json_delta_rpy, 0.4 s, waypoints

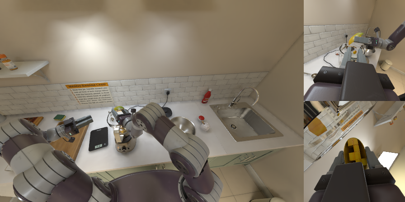R 524 184 1335, 82 58 -1, -51 72 47, 65. L 442 336 1364, 53 -85 -6, -85 -53 1, 21. Base. Head -6 43. Camera 25 -5 1873, 73 -7 -68, -10 -99 0

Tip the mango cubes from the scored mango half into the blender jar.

{"right": {"position": {"x": -0.1, "y": 0.0, "z": 0.1}, "rotation": {"roll": 0.1, "pitch": -0.1, "yaw": 0.0}, "grip": 0.63}, "left": {"position": {"x": -0.1, "y": 0.1, "z": 0.0}}, "base": {"forward": 0.2, "left": 0.2, "turn_left": 0.0}, "head": {"pan": -0.1, "tilt": 0.0}}
